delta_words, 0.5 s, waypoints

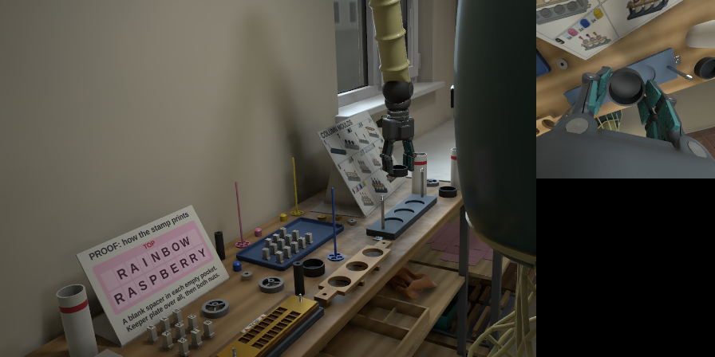R 364 408 1465, -1 100 0, 97 1 24, 55. Camera 558, -2 27 96, 100 8 0

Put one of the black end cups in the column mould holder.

R right 56 down 54 away 12 tipaway 0 close 11
